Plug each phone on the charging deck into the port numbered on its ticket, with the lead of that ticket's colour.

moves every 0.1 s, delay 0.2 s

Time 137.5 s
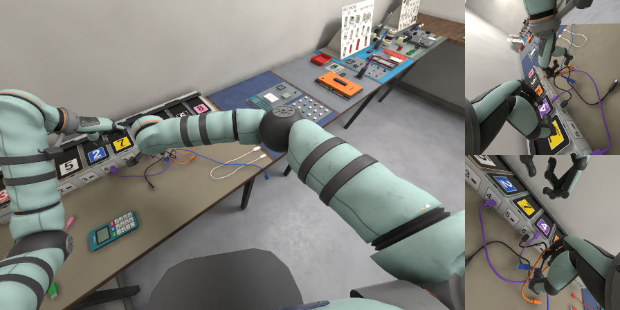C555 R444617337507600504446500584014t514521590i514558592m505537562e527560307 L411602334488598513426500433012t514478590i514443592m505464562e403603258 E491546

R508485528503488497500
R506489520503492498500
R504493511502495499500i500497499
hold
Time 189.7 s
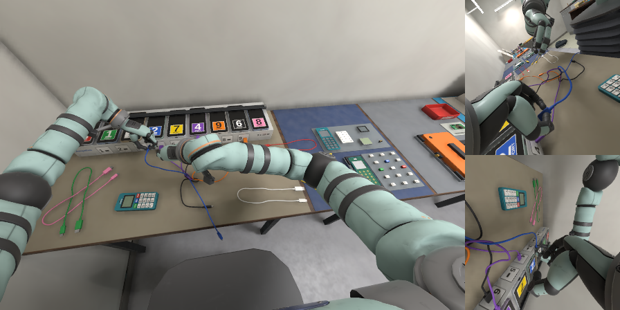C555 R456606328488570570401497487018t514518590i514561592m505536562e555591301 L430621341509597477400509496003t514475592i516456592m506462553e402577280 E491546

R473514513 L504502505
R484516516 L503500502
R492515517
R497511514 Lt502489494i502508496
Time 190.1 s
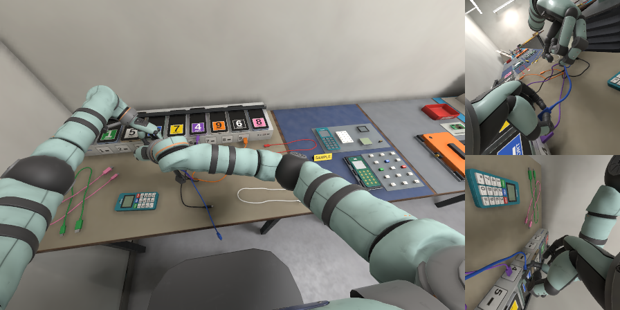C555 R439611332488569571401496487018t514518590i514561592m505536562e539589299 L433624346509597476400509497003t514475592i516456592m506462553e411574287 E491546

R499507509
hold
hold
hold
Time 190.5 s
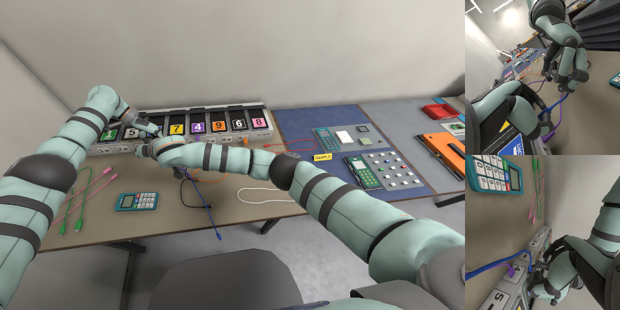C555 R436617338488569571401495487018t514518590i514561592m505536562e536588299 L433624346509597476400509497003t514475592i516456592m506462553e411574287 E491546

hold
hold
L502497497
hold
R501499499 L502497497
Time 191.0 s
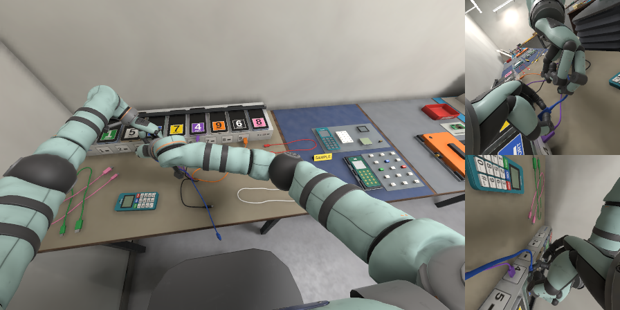C555 R436617338487569571401495487018t514518590i514561592m505536562e536588299 L433624346509597476400509497003t514475592i516456592m506462553e411574287 E491546

hold
hold
R507494494
R513489487
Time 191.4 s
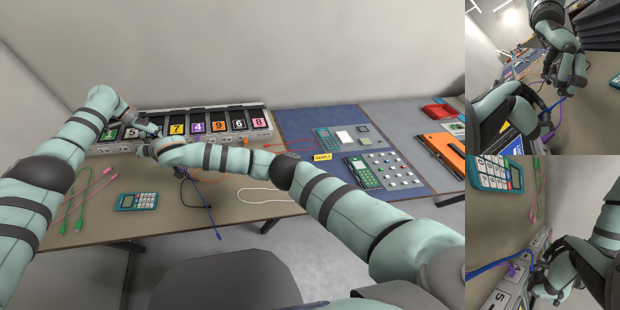C555 R436617338487569571401495487018t514518590i514561592m505536562e536588299 L434624346509597476400509497003t514475592i516456592m506462553e411574286 E491546

R520483479
R526479473 L501498498501500501500
R528478472 L501497495505499502500
R526480474 L501496490511497503500
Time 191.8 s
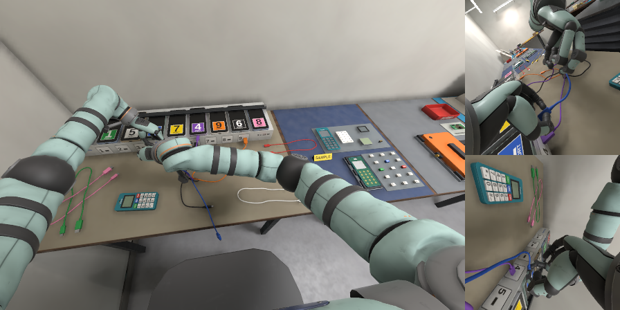C555 R442612331487569571401495487018t514518590i514561592m505536562e541590299 L434624346509597476400508497003t514475592i516456592m506462553e411574286 E491546

R518485481 L500497484518494505500
R510491489 L500499480522492507500
R505496495 L500509480517494505500
L500521484510496503500
